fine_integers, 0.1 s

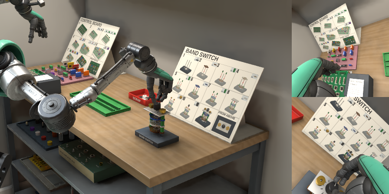R 264 -702 1002, 0 0 -100, 86 -50 0, 13, tips 15 32 124, 23 58 126, 6 60 125, -10 40 66, -21 39 60. L 506 -67 1128, 0 0 -100, -100 0 0, 96, tips 15 12 123, 21 -106 124, 4 -106 125, -13 -107 122, -28 -104 102. Base. Camera -1091 -1107 1525, 89 30 -34, 32 -95 1
26440,-70164,100222,-27216,-15649,-85,1263,1493,3173,12408,2349,5846,12558,648,6026,12498,-977,3994,6629,-2092,3866,5992,50590,-6667,112792,22222,-22206,-7,9600,1506,1198,12309,2109,-10565,12424,396,-10619,12530,-1255,-10691,12154,-2816,-10439,10221,0,0,0

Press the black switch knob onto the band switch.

26433,-70168,100208,-27216,-15649,-82,523,1493,3574,12408,2349,5294,12557,648,5625,12498,-998,4016,6562,-2061,3870,6008,50590,-6673,112790,22218,-22208,-5,9600,1503,1197,12309,2112,-10565,12424,395,-10619,12530,-1256,-10691,12154,-2817,-10439,10221,0,-3,1
